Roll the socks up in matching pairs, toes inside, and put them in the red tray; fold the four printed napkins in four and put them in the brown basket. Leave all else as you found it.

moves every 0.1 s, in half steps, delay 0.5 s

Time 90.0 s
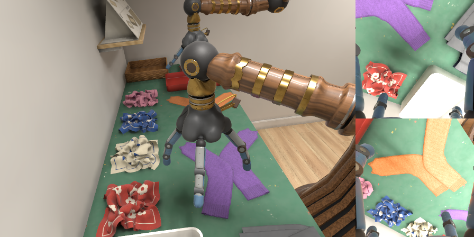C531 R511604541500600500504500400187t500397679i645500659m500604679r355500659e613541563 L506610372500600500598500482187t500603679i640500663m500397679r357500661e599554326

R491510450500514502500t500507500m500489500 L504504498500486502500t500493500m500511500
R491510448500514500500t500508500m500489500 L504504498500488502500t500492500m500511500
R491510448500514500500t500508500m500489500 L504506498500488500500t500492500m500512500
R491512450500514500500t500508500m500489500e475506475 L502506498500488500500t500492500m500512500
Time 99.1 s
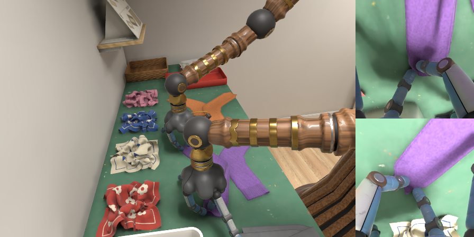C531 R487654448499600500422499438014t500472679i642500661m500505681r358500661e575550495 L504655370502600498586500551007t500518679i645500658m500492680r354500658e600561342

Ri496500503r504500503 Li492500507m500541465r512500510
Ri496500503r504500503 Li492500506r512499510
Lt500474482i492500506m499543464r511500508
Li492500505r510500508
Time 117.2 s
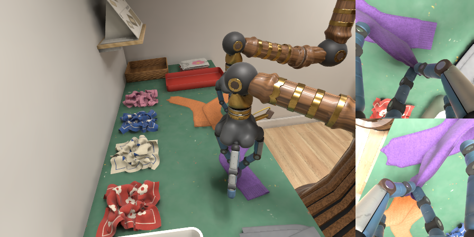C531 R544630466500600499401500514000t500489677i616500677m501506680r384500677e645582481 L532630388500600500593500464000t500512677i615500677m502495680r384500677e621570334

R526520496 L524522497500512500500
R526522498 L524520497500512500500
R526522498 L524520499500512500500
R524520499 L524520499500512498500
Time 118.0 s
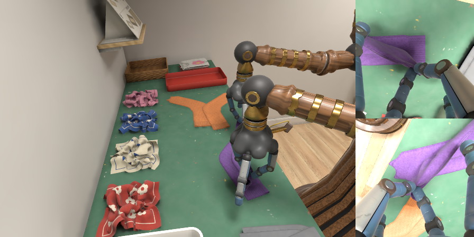C531 R554639465500600500401500514000t500489677i616500677m501506680r384500677e658579460 L542639386500600500585500447000t500512677i615500677m502495680r384500677e632573332

R518522499 L520520499500510500500
R518522499 L518520499500510500500
R520520499 L518520499500510500500
R518518499 L518518499500506500500
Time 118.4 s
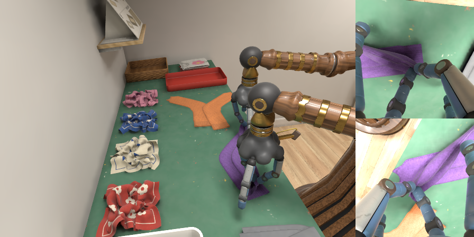C531 R559644464500600500401500514000t500489677i616500677m501506680r384500677e663578455 L547644385500600500580500440000t500512677i615500677m502495680r384500677e636574331

R516516499 L516514499
R514514499 L514512499
R514512501 L514512499
R510506501 L510508501
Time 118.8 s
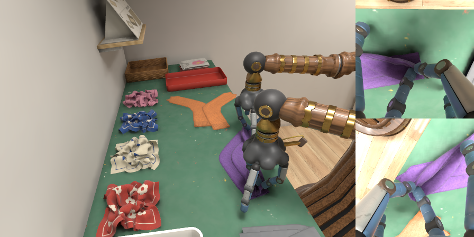C531 R562649463500600500401500514000t500489677i616500677m501506680r384500677e666577453 L551649385500600500575500434000t500512677i615500677m502495680r384500677e638574329

hold
hold
hold
hold
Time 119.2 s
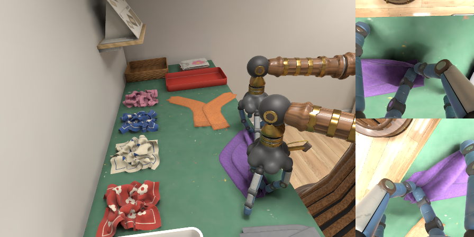C531 R565652463500600500401500514000t500489677i616500677m501506680r384500677e669576451 L553652384500600500575500433000t500512677i615500677m502495680r384500677e641574328

hold
hold
L502498502
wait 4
R492484500500496500500e486504505 L492484504500494500500
R480468501500490500500e477508515 L482468507500488500500
R476462503500488500500 L479462509500484500500
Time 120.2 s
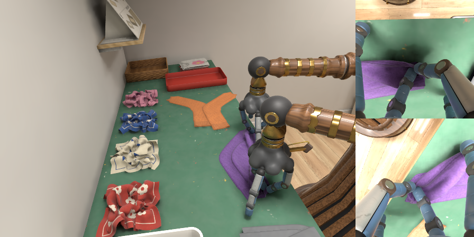C531 R566652463500600500401500514000t500489677i616500677m501506680r384500677e669576450 L554653385500600500575500433000t500512677i615500677m502495680r384500677e641574328

R478464503500490500500 L479462509500484500500
R478464501498490500500 L481462509500484500500
R478464499498488500500 L481462509498484502500
R478464501500488500500 L478464507498484502500
R478464499500490500500 L478464507500484500500
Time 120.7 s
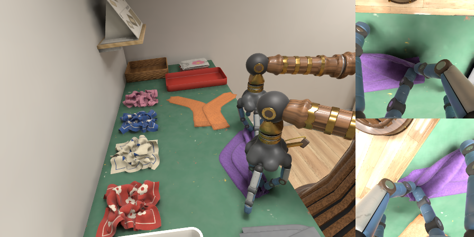C531 R562647463500600501400500508000t500489677i616500677m501506680r384500677e666577453 L551647385500600500580500440000t500512677i615500677m502495680r384500677e639575331

R478464501500490500500 L478462507500484500500
R476464503498490500500 L478464507500484502500
R472470504498494500500 L474472506500488502500
R468478506 L470478506500490500500
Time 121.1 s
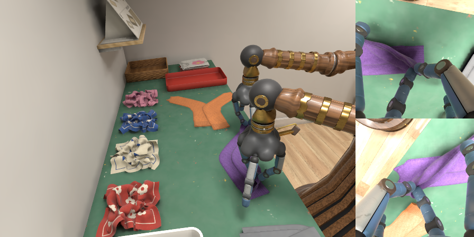C531 R557639463500600501400500500000t500489677i616500677m501506680r384500677e661579460 L546639387500600500587500450000t500512677i615500677m502495680r384500677e635575335

R466484506 L466482506500490500500
R468484506 L466482506500492502500
R468482506 L466482506500492502500
R468480506 L466482506500490502500
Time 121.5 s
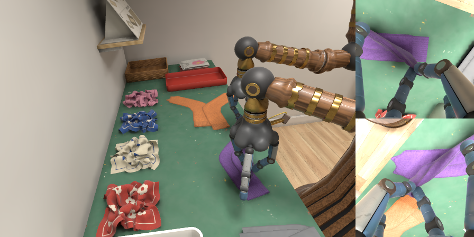C531 R551632463500600501400500493000t500489677i616500677m501506680r384500677e654581469 L540632388500600500592500460000t500512677i615500677m502495680r384500677e629573336

R468482508e439488584 L468480506500490500500
R466484506e438486576 L470482506500492500500
R466482506 L466482504502492502500
R466480504 L466482504502492502500
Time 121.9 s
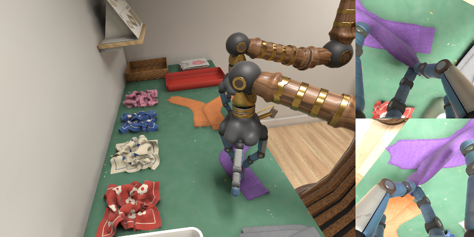C531 R543628464500600501400500493000t500489677i616500677m501506680r384500677e643582484 L532628390500600500594500467000t500512677i615500677m501495680r384500677e620570336

R466480506 L468480504500490502500e460476498
R470484506 L472484504500492500500
R486498503498498500500 L486498501
R504514500 L504514500500504502500
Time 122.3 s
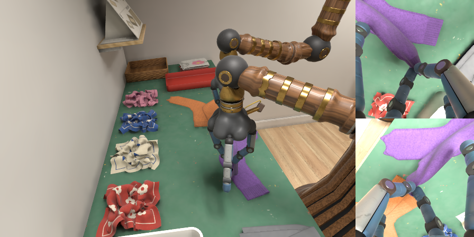C531 R536624466500600501400500493000t500489677i616500677m501506680r384500677e631579499 L524624391500600500596500473000t500512677i615500677m501495680r384500677e612567336

R514520497500496502500 L516520497500506502500
R516520497500496502500 L516520497500506502500
R514520497 L514522499500506500500
R514522497500498500500 L514522499500506500500
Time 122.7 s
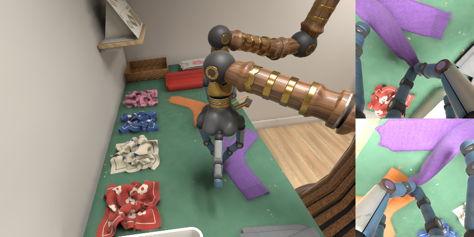C531 R529622467500600500400500493000t500489677i616500677m501506680r384500677e623576505 L518622392501600500598499479000t500512677i615500677m501495680r384500677e606563336

R518518499500496500500 L518518497
R524512499 L522512495500502500500
R526510496502498500500 L526508496500504500500
R526510496502498500500 L526510496
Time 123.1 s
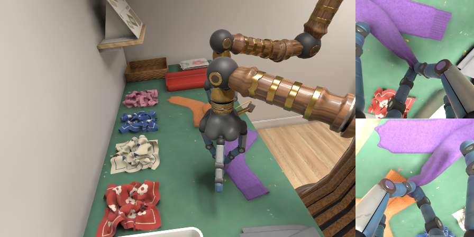C531 R532627466500600500400500491000t500489677i616500677m501506680r384500677e628578502 L521627392500600500597500474000t500512677i615500677m501495680r384500677e609565337

R526510496500498500500 L524510497500502500500
R524510497500498500500 L524510497
R524510497 L526510498500502500500
R524510499502498500500 L524510497
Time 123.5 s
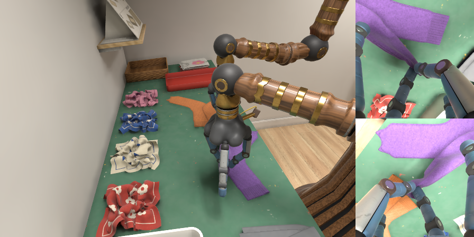C531 R536630466500600500401500488000t500489677i616500677m501506680r384500677e634580497 L525630391500600500596500471000t500512677i615500677m501495680r384500677e614567337

L514506497498502500500
R506500500
hold
L502498502
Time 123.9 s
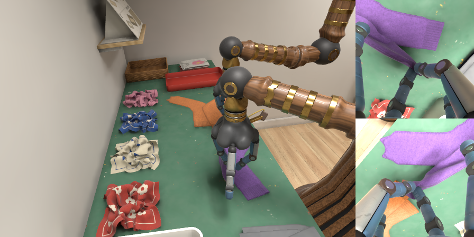C531 R541633465500600499401500487000t500489677i616500677m501506680r384500677e641582487 L530633390500600500595500470000t500512677i615500677m501495680r384500677e620570337

hold
R504498500
L502498500
hold
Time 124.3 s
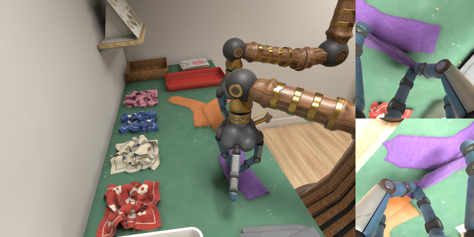C531 R542634465500600500401500486000t500489677i616500677m501506680r384500677e643582484 L531634390499600499595500469000t500512677i615500677m501495680r384500677e622571338

hold
hold
hold
hold
